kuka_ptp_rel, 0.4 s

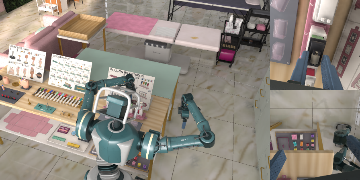R joints 142 71 -124 111 -71 100 -66, 377 -359 241, 0 -2 -100, -97 -23 0, 110. L joints 100 21 -96 72 -79 90 -39, 546 93 160, 0 -3 -100, 100 0 0, 23. Torso joints 341. Base. Camera -857 -374 1466, 74 23 -63, 32 -95 4

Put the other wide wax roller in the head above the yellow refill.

R: PTP_REL {A1 0.03, A2 0.03, A3 0.01, A4 0.05, A5 0.00, A6 0.01, A7 0.03}
L: PTP_REL {A1 2.21, A2 0.68, A3 1.13, A4 1.30, A5 1.35, A6 2.28, A7 0.90}
